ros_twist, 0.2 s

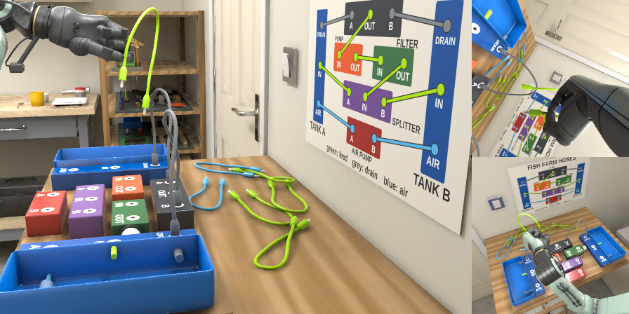R 555 207 308, 68 -68 -27, 70 72 -6, 0, tips 23 47 129, 25 64 132, 8 54 76, -14 52 67. Base. Camera 532 -835 371, 22 94 -25, 97 -23 0

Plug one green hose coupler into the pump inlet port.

twist: {linear: {x: 0.000, y: 0.000, z: 0.000}, angular: {x: 0.00, y: 0.00, z: 0.00}}
gripper: {position: 0.000}
thumb: {thumb_x: 0.000, thumb_y: 0.000, thumb_z: 0.000}
index: {index_x: 0.000, index_y: 0.000, index_z: 0.000}
middle: {middle_x: 0.000, middle_y: 0.000, middle_z: 0.000}
ring: {ring_x: 0.000, ring_y: 0.000, ring_z: 0.000}
cmd_vel: {linear: {x: 0.000, y: 0.000}, angular: {z: 0.00}}
